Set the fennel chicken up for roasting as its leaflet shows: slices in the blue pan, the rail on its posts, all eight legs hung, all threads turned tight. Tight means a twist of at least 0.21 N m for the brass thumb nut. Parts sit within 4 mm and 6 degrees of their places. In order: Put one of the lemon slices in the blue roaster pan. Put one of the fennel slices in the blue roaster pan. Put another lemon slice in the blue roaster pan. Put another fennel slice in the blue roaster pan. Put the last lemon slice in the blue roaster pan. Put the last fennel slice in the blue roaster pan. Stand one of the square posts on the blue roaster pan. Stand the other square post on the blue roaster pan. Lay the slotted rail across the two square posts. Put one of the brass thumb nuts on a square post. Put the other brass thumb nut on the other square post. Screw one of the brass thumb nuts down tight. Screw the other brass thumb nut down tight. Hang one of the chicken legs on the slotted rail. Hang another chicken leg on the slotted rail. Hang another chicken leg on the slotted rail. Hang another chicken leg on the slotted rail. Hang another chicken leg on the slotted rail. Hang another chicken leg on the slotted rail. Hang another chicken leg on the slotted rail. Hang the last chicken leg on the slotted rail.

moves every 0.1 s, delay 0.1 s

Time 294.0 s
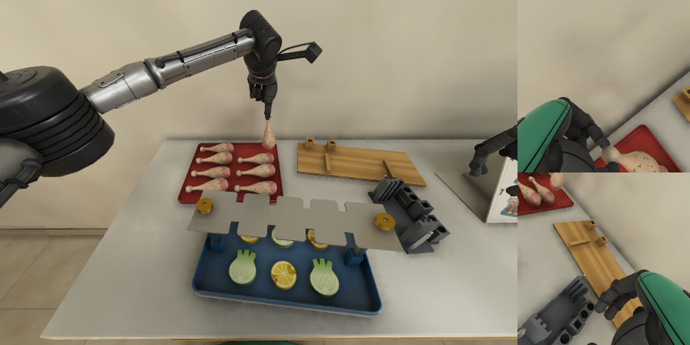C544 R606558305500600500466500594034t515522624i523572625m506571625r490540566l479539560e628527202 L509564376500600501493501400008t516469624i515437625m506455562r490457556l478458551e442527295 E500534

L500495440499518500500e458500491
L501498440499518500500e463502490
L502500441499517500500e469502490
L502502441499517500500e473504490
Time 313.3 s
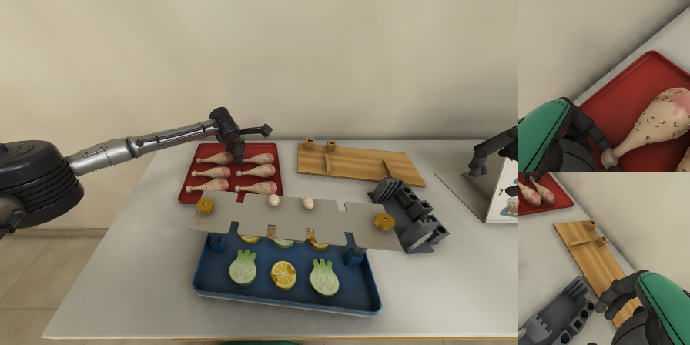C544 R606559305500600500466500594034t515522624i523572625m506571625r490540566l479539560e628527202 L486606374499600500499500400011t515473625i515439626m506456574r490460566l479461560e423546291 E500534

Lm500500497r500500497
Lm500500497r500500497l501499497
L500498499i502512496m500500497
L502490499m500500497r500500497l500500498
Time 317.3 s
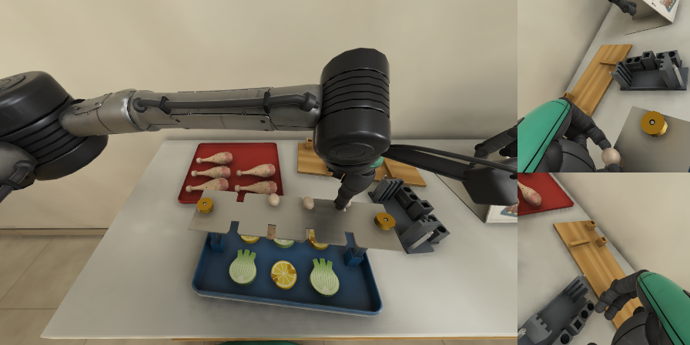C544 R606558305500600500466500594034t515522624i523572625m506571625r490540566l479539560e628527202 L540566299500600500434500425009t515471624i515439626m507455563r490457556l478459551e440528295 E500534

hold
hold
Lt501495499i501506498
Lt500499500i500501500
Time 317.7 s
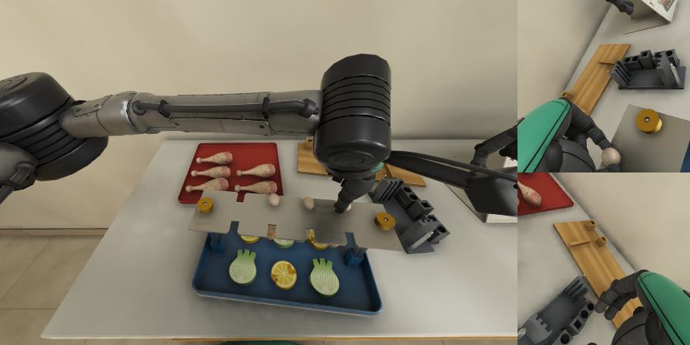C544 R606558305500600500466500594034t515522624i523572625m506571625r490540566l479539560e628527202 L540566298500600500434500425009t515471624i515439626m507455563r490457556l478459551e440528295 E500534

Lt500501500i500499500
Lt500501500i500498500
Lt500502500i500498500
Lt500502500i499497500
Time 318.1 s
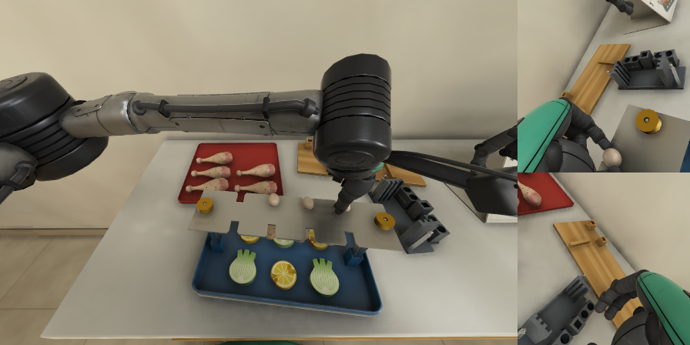C544 R606558305500600500466500594034t515522624i523572625m506571625r490540566l479539560e628527202 L540566298500600500434500425012t515473624i515437626m507455563r490457556l478459551e440528295 E500534

Lt500507500i499491500m500501504r500502503l500500502
Lt500506500i500492499r500501503l500501503
Lt500503500m500501508r500502506l501502506
Lm500501506r500500504
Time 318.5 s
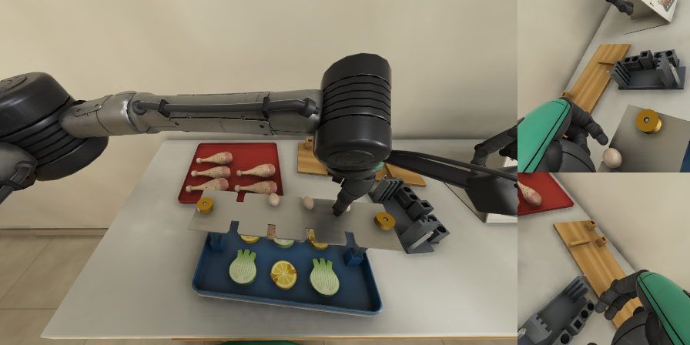C544 R606558305500600500466500594034t515522624i523572625m506571625r490540566l479539560e628527202 L540566298500600500434500425021t515479624i515429625m507456566r490458559l478459553e440528295 E500534

L499494500m500500506r500501503l500500503
L498485501m500500504r500500502l500500502
L490480508500498500500t500501500i500499500r500500502l500500502
L475484521500495500500r500500502
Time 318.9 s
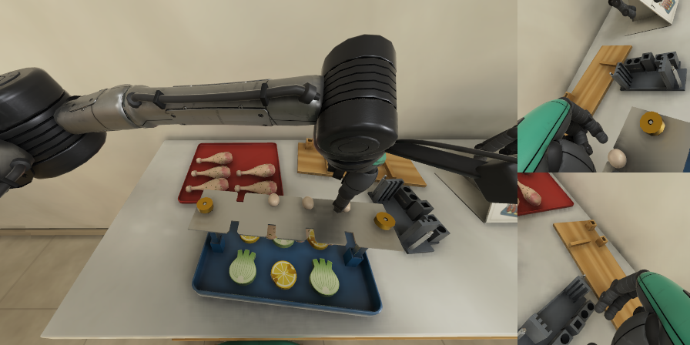C544 R606558305500600500466500594034t515522624i523572625m506571625r490540566l479539560e628527202 L539562298500600500434500425021t515479624i515428625m507456573r490459563l478460558e439527295 E500534

L463489531500492500500r500500502
L457493535500491500500e461499491
L456495535500491500500r500501501
L456495536500491500500r500501501
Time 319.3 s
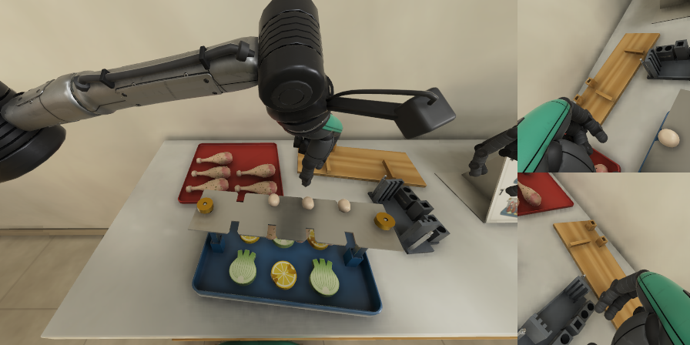C544 R606559305500600500466500594034t515522624i523572625m506571625r490540566l479539560e628527202 L525559311500600500442500418023t515479624i515427625m507456574r490459565l478461559e428527293 E500534

L457496536500491500500
L457497536500491500500
L457498536500491500500
L457499536500491501500
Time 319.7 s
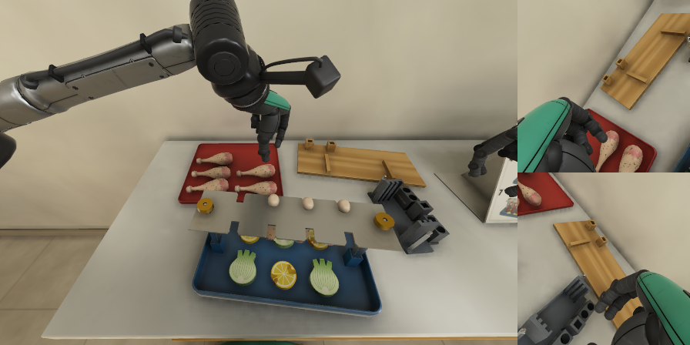C544 R606559305500600500466500594034t515522624i523572625m506571625r490540566l479539560e628527202 L507557325501600500453500412023t515479624i515427625m507456574r490460566l478461559e414528288 E500534

L457499536500491501500e480501488
L457500535501491500500e482499488
L457502535501490500500
L457507535500490500500
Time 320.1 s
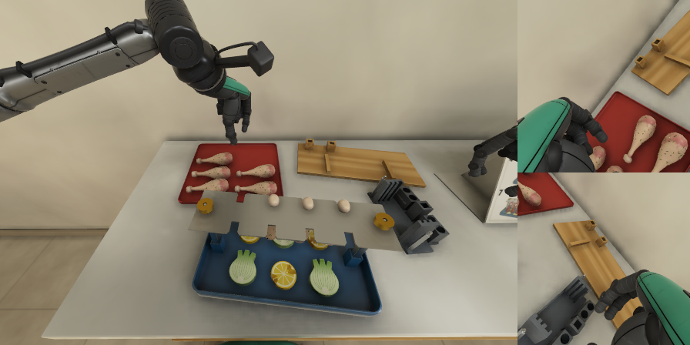C544 R606559305500600500466500594034t515522624i523572625m506571625r490540566l479539560e628527202 L489557340500600500465500406023t515479624i515427625m507456574r490460566l478461559e405529282 E500534

L459514534500491500500
L461521533500491500500
L464527530501490501500
L466532528501490501500
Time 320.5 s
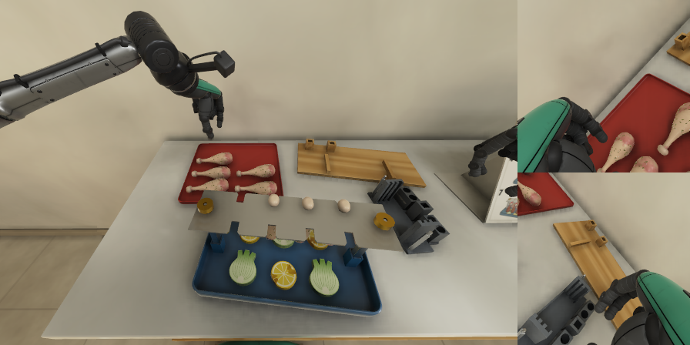C544 R606559305500600500466500594034t515522624i523572625m506571625r490540566l479539560e628527202 L472564354501600499478499402023t515479624i515427625m507456574r490460566l478461559e401533279 E500534

L468536526501491500500
L469538525500491500500e497511497
L470538525500491500500e499510499
L471537525501491500500e501511500
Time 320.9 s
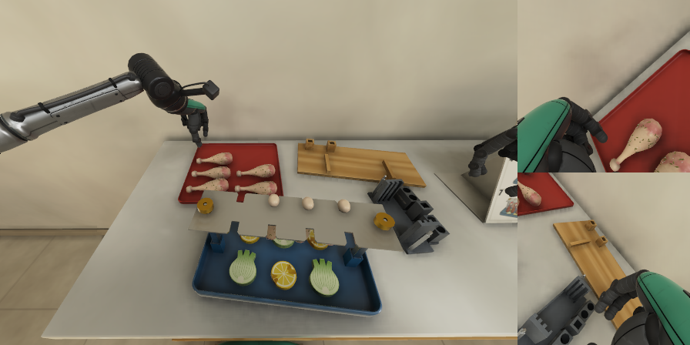C544 R606559305500600500466500594034t515522624i523572625m506571625r490540566l479539560e628527202 L459579365500600499491499400023t515479624i515427625m507456574r490460566l478461559e399538278 E500534

L474533521501492500500
L480525516501494500500
L488516510
hold
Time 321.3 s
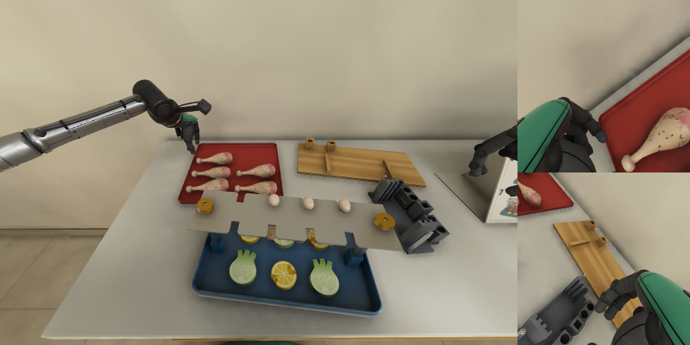C544 R606559305500600500466500594034t515522624i523572625m506571625r490540566l479539560e628527202 L449591373500600500501500400023t515479624i515427625m507456574r490460566l478461559e400542278 E500534

L499501501
L500499500500499500500
hold
hold
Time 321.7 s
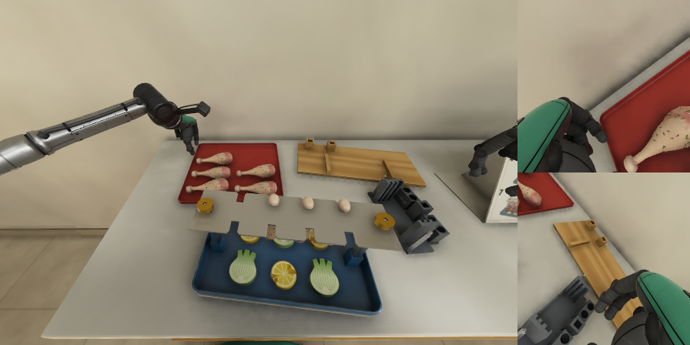C544 R606559305500600500466500594034t515522624i523572625m506571625r490540566l479539560e628527202 L449592373500600500502500400023t515479624i515427625m507456574r490460566l478461559e400543278 E500534

L501509499500499500500
L502519498500497501500
L502527498500497501500
L502527499501498500500t500498500i500502500
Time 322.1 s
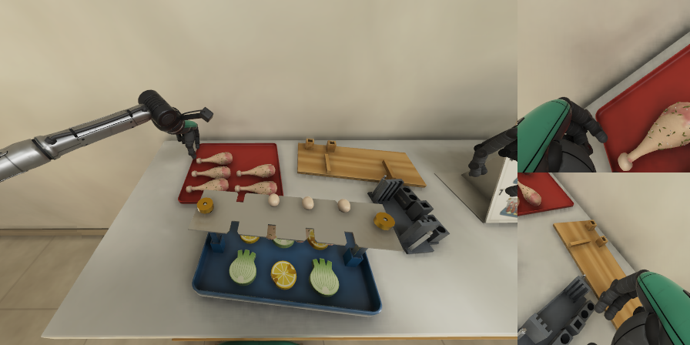C544 R606559305500600500466500594034t515522624i523572625m506571625r490540566l479539560e628527202 L449597373500600500504500400023t515479624i515427625m507456574r490460566l478461559e401544278 E500534

L501524500t500496500i500504500
L500517500500499500500
L500508500t500496500i500504500
Lt500497500i500504500
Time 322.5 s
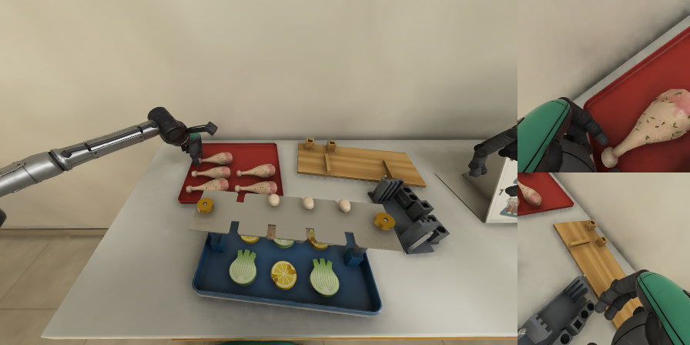C544 R606559305500600500466500594034t515522624i523572625m506571625r490540566l479539560e628527202 L450606373500600500506500400017t515476624i515430625m507456574r490460566l478461559e402548278 E500534

Lt500497500i500504500
Lt500497500i500504500
Lt500497500i500504500
Lt500497500i500504500
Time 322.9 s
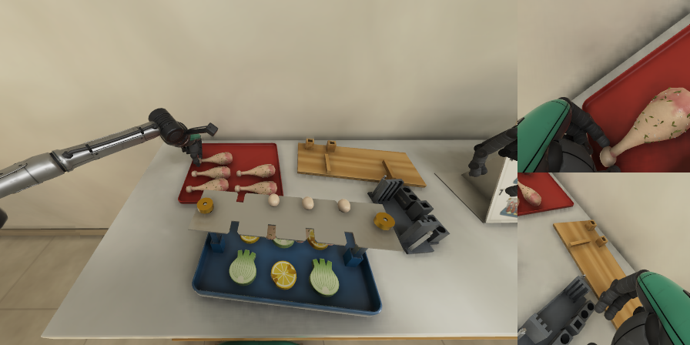C544 R606559305500600500466500594034t515522624i523572625m506571625r490540566l479539560e628527202 L450606373500600500506500400012t515472624i515435625m507456574r490460566l478461559e402548278 E500534

Lt500496500i500504500
Lt500499500i500502500
Lt501495499i501506498m500500499r500500499
Lt501491497i502510496m500500497r500500497l501500497
L500498500t501489497i502510497
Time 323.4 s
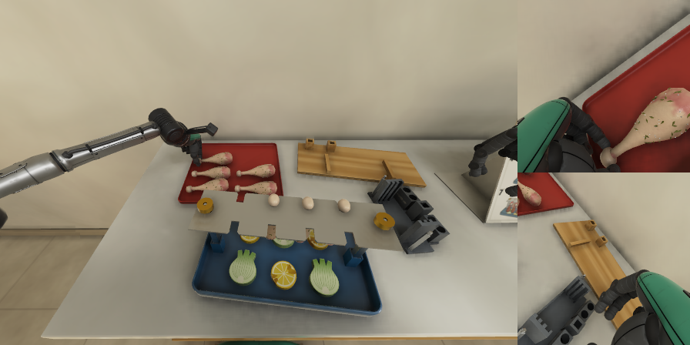C544 R606559305500600500466500594034t515522624i523572625m506571625r490540566l479539560e628527202 L450606373500600500506500400009t515471624i516437625m507456574r490460566l478461559e402548278 E500534

L502490500t500488497i501510497m500500497r500500497
L504479500t500489497m500500497r500500497l501500498e500490502
L508471500m500500497l500500498e501486503
L512466500m500500497r500500497l500500498
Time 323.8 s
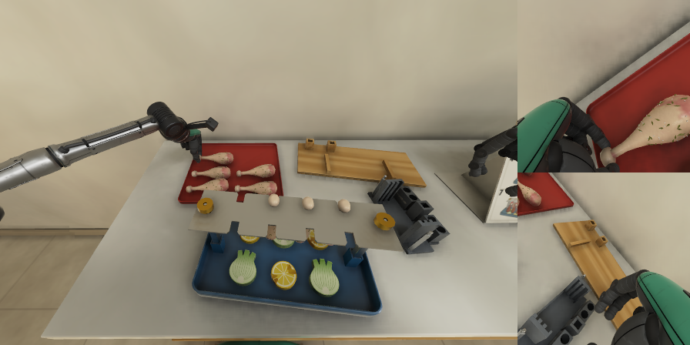C544 R606559305500600500466500594034t515522624i523572625m506571625r490540566l479539560e628527202 L451601373500600500506500400008t515470624i515438625m507456570r490460562l479460555e402547279 E500534

L519465501
L525465501m500500497r500499497l500499498
L531467502
L534468502i502511497m500500497r500499498l500499498
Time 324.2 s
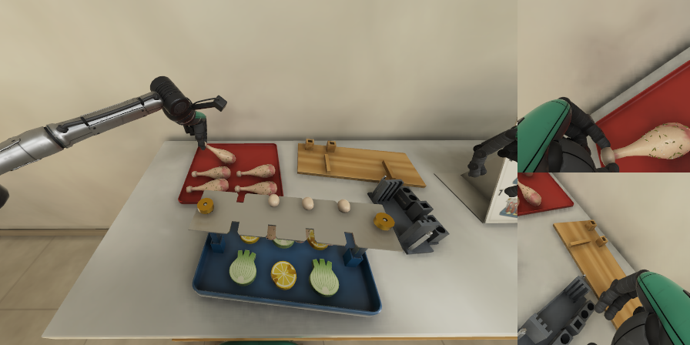C544 R606559305500600500466500594034t515522624i523572625m506571625r490540566l479539560e628527202 L459587373500600500506500400007t515469624i515438625m507456566r490460559l479460553e405542282 E500534

L532466501
L527461497500502500500t502490497m500499498r499499499l500499499e515482510
L522461485500507500500e503482502
L520466470500512500500e491487495
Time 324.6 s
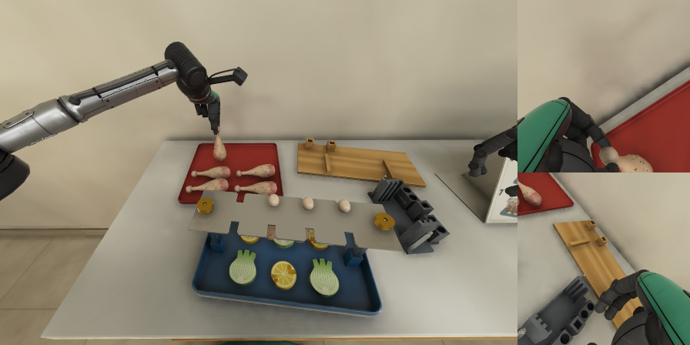C544 R606559305500600500466500594034t515522624i523572625m506571625r490540566l479539560e628527202 L471572373500600500504500400008t515470624i516438625m507455564r490459557l478459551e412536287 E500534

L518472458500516499500i501510497r500499499e483492490
L518481451500519500500e480496488
L519488448500520500500e479498486
L520494447499520500500
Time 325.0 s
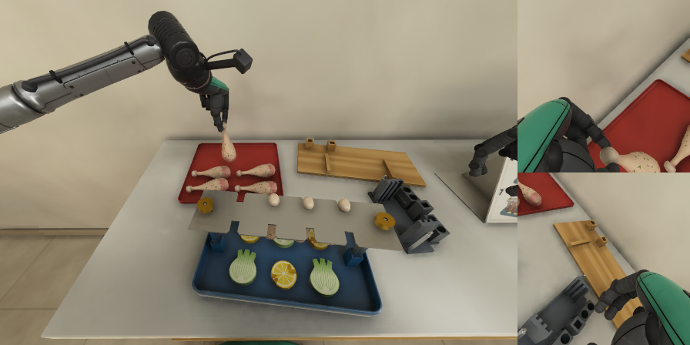C544 R606558305500600500466500594034t515522624i523572625m506571625r490540566l479539560e628527202 L479562356500600501481501402008t515470624i515438625m507455563r490458556l478458551e407532284 E500534

L521498446499519500500
L521500446499519500500
L520503446499520500500
L519506448499520500500e490503492
